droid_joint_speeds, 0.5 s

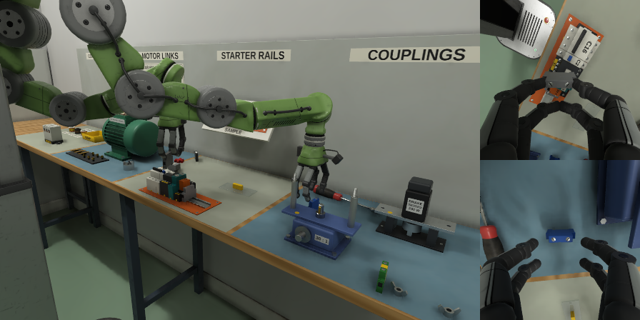R joints 30 25 41 27 143 114 -61, 555 -471 68, 0 0 -100, -99 11 0, 63, tips 19 -40 147, 18 39 147, -18 39 147, -18 -39 147. L joints -44 -21 76 61 110 159 0, 363 -69 154, 0 1 -100, 90 44 0, 33, tips 19 23 146, 18 -26 146, -18 -5 140, -18 5 140. Torso joints 741. Base. Camera -258 -831 439, 75 59 -30, 62 -79 1

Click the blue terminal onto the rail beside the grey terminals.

[0.00, -0.02, 0.08, -0.08, 0.02, -0.03, 0.02, 0.50, 0.000, 0.000, 0.000, 0.000, 0.000, 0.000, 0.000, 0.000, 0.000, 0.000, 0.000, 0.000, -0.26, 0.73, -0.66, -0.25, 0.39, -0.45, -0.04, 0.86, 0.000, 0.000, 0.000, 0.000, 0.000, 0.000, 0.000, 0.000, 0.000, 0.000, 0.000, 0.000, -0.001, 0.000, 0.000, 0.000]
